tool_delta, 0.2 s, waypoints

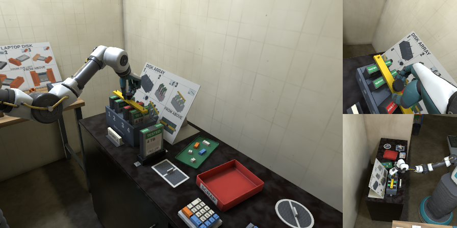R -174 439 958, 0 100 0, 34 1 94, 40, tips 15 19 124, 24 75 125, 6 75 125, -10 40 65, -21 39 59. Base. Camera 638, 3 48 87, 100 -6 0

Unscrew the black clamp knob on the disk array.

R502500500500500557499t500500500i500500500m500500500r500501500l500500500 B500500500
